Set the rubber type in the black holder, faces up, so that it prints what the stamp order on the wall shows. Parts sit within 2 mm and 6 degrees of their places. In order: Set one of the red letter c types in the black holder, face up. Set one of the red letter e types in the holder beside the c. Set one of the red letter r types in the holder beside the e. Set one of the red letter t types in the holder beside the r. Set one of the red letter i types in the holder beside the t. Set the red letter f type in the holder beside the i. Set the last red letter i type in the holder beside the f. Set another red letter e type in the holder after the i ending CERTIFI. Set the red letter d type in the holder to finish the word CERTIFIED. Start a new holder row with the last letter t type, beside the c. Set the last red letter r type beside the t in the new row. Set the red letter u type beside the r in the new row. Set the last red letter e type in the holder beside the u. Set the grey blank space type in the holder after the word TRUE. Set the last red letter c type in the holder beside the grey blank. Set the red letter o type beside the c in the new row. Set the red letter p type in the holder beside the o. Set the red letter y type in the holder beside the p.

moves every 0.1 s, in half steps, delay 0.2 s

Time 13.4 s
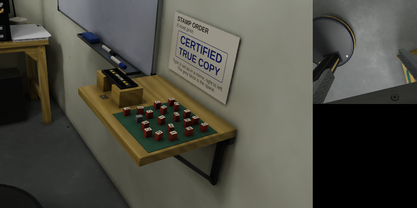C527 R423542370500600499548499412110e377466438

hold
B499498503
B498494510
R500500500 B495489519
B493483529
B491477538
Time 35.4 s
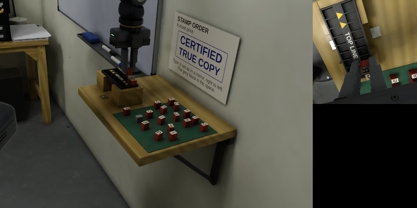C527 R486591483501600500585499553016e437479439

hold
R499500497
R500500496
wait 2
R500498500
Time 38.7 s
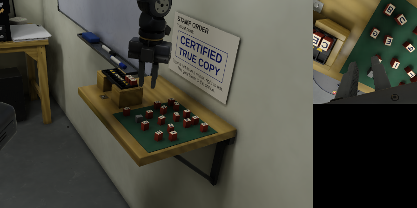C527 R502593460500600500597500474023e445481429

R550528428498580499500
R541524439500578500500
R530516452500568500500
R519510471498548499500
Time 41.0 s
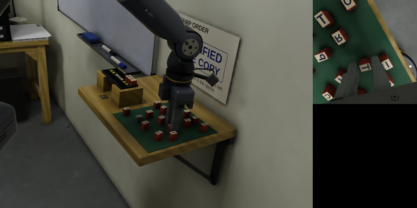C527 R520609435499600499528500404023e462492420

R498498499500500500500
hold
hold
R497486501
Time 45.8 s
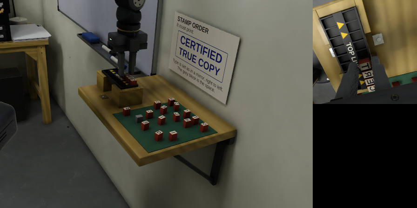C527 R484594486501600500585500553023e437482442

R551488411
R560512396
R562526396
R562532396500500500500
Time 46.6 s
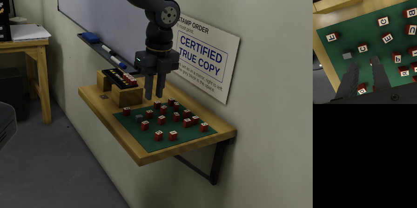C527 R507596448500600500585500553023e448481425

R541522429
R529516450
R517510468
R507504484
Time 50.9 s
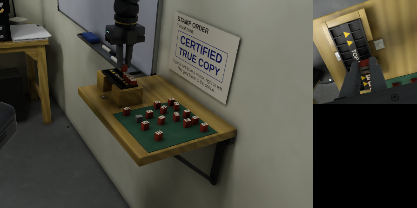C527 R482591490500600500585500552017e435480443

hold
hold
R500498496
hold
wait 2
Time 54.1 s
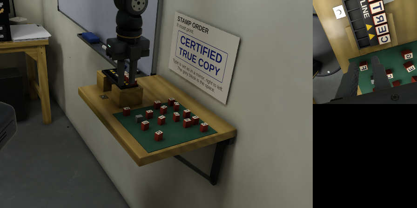C527 R486594462500600500585499553024e437475429

R500524489
R499512497
hold
hold
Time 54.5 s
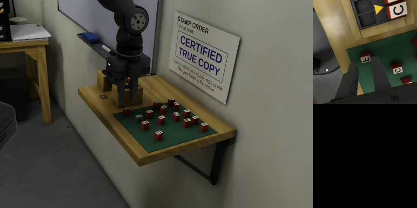C527 R488603454500600500585499553024e442478428

hold
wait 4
R499516502500502500500
R499532502
R499532502
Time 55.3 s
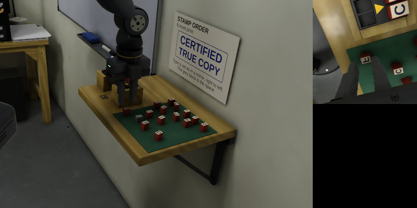C527 R488603454501600500585499553024e442478429

R500522500
R500514500
hold
R498502499
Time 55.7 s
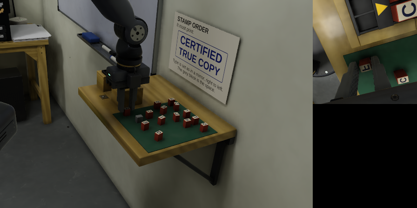C527 R488610455500600500585500552024e446481431

R498500499500500500477
hold
hold
hold
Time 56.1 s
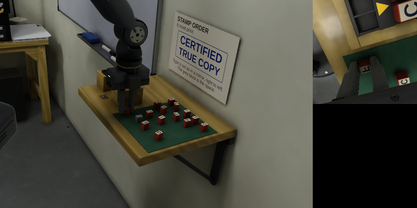C527 R488610455500600500585500552018e446482431

R498496499
R500484500
R499468502
R499444508
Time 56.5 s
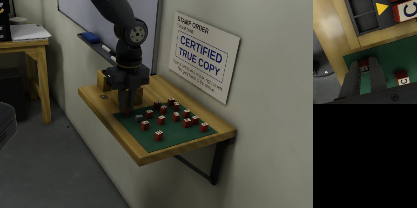C527 R488610455500600500585500552017e446482431

R495428515
R492428536
R489440559
R486460575
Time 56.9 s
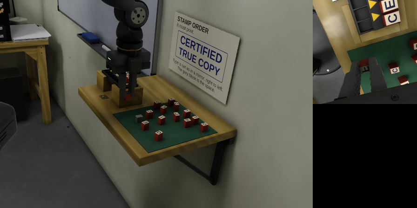C527 R487597457501600500585499552016e440477428

R483480582
R481494586
R483502587
R485506577
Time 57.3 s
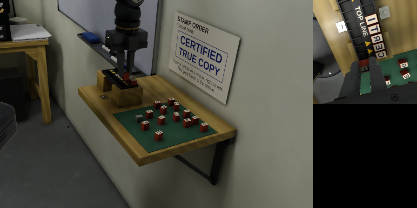C527 R484590472501600500585500552016e434475433

R486506564
R490504546
R495502526
R497500512
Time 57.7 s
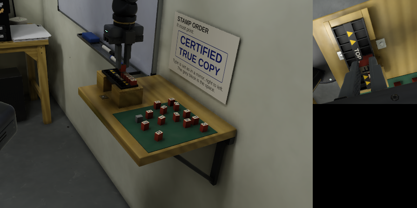C527 R480591491500600500585500552016e434480442

hold
hold
hold
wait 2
R499500497
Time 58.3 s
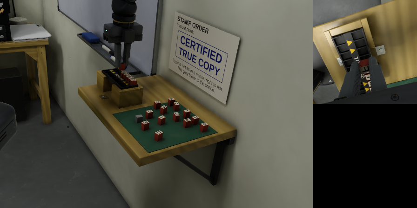C527 R480591493500600500585500552016e434481444

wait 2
R501498498
hold
R499500497
R498512499
R500522500
R500524500
R499518497
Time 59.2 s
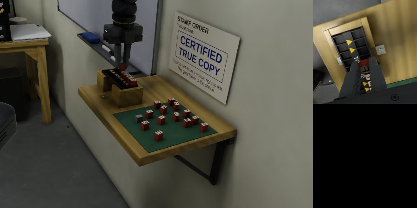C527 R480592493500600500585500552016e435481444

R499514497
R498510499
hold
hold
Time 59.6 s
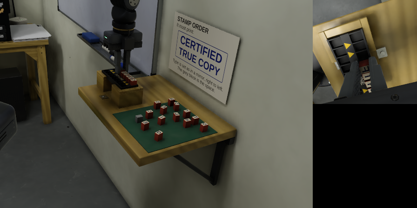C527 R480597493500600500585500552016e436483446

R499500497500500500510
R499500497500500500507
hold
hold
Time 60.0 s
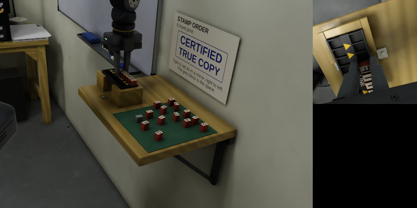C527 R480597493501600500585500552024e436483446

R500496500
R500484500
R502470496
R514458480500496500500
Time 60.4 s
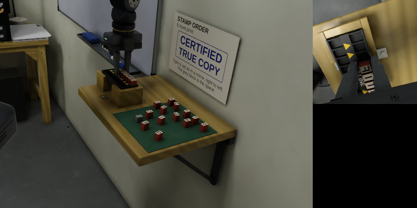C527 R480597493500600500585500552023e436483446

R528456458500492500500
R541476439500492500500
R549502426500492500500
R552520423500492500500
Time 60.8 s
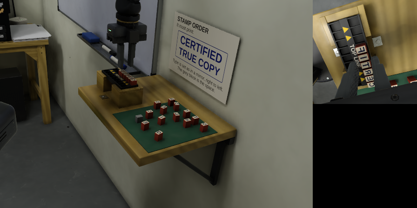C527 R484588487501600500583499555023e435480441

R552526423500492500500
R550530424500492500500
R550530424500492500500
R550532424499492497500
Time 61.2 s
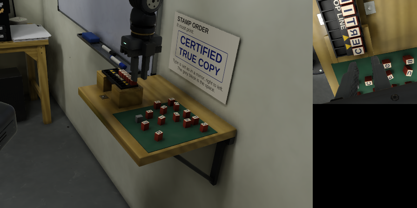C527 R496593470500600500580500560023e441480434

R549530426499492497500
R543528434500492500500
R537522447500492500500
R526514461500492500500
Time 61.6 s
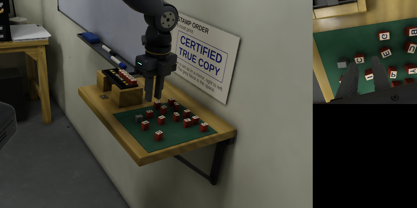C527 R507600453500600500576500565023e450484428

R514506478498492499500
R505504489
hold
R498498499501500498500
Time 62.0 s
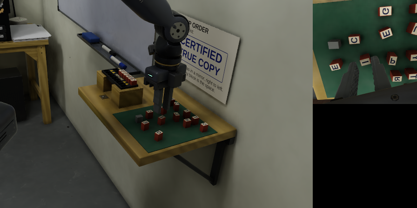C527 R512603446500600500572500570023e455487425

hold
hold
hold
hold
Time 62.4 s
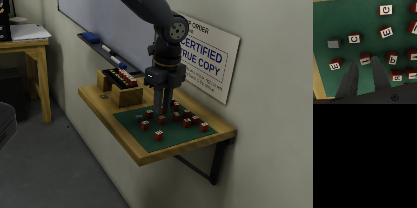C527 R512603446501600500572499570023e455486424

R497500501
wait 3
R500514500
R501530498
R499532497
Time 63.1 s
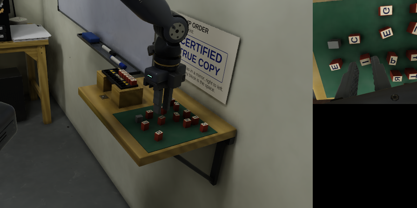C527 R512603446501600500572499570023e455486425

R498522499
R498512499
R498506499500500500477
hold
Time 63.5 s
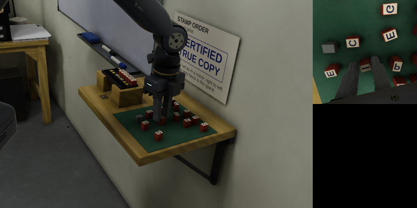C527 R512609446501600500572500570023e458490426

hold
hold
R500496500
R500484500
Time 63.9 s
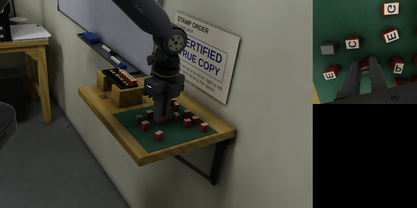C527 R512610446501600500572500570017e458490426

R497468501500502500500
R491446509500504500500
R484430521500506500500
R468430547500508500500
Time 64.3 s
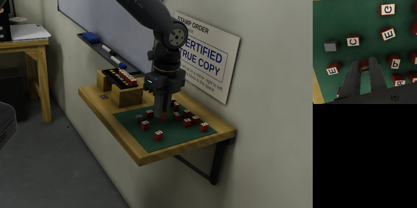C527 R512605446501600500572500569016e456488425

R451442570500508500500
R440464585500508500500
R437480590500508500500
R436492592501508503500
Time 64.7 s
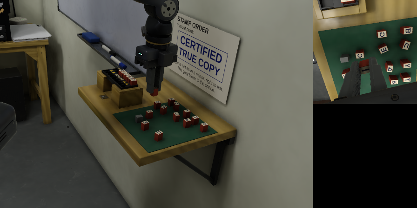C527 R504592458501600500576499565016e447481427

R436498592501508503500
R436502594500508500500
R437502590500508500500
R447500575502508501500
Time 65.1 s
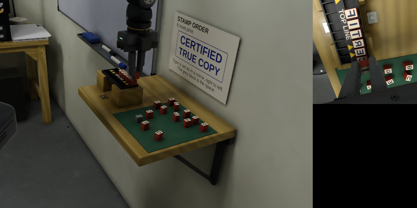C527 R490591479501600499580500560016e439479436

R459500556502506501500
R472500538502506501500
R485500524500508500500
R493498510
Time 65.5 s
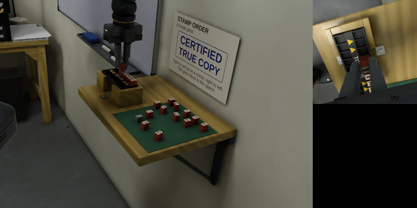C527 R479591494501600500583500555016e434481444

hold
hold
hold
hold
R498500499
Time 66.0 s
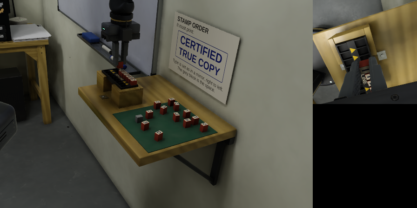C527 R478591496501600500585500553016e433481446

R498506499
R498518499
R500524500
R500522500
R499516497
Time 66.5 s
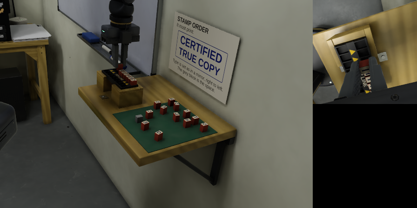C527 R478594496501600500585500553016e434482447

R499512497
R500508500
R500502500
hold
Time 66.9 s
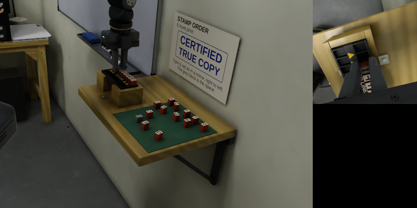C527 R478597496501600500585500553016e435484448

hold
R499500497500500500510
R499500497500500500507
hold
R500498500
R500490500
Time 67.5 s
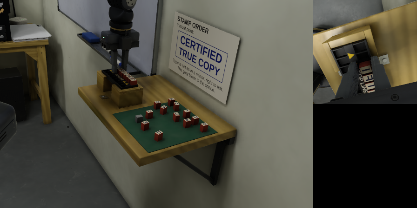C527 R478597496501600500585500553027e435484448

R500478500
R509464489500498500500
R526454472500492500500
R548464452502486501500
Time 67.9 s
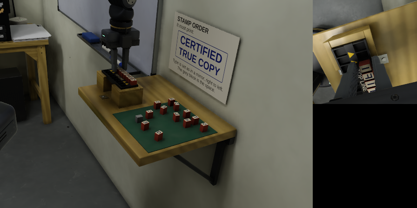C527 R478595497501600500585500553023e435483448

R565488433502486501500
R576512425500488500500
R577526423498486499500
R572534427501486498500
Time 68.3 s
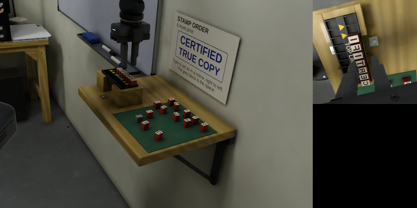C527 R488589487500600500580500559023e437481441

R572540429501486498500
R565542433500486500500
R553536447500488500500
R536528464499488497500
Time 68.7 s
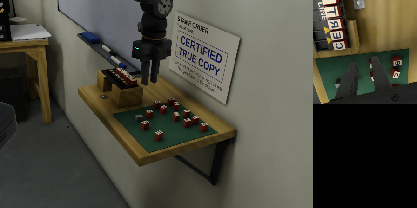C527 R505596470500600500574499568023e448485435

R521518477499486497500
R510508487500490500500
R502502495500496500500
hold
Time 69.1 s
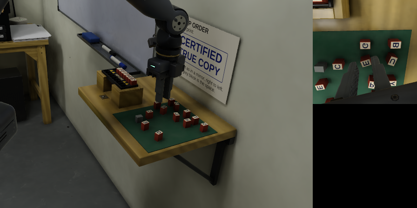C527 R514603462501600500566499575023e455490432

hold
R497516501
R497530501
R497530501
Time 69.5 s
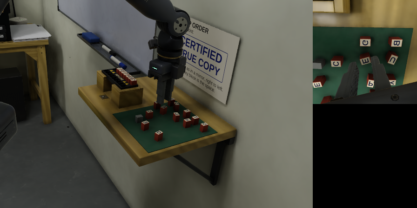C527 R514603461501600500565500576023e456491432

R497522501
R498514499
R498506499
hold
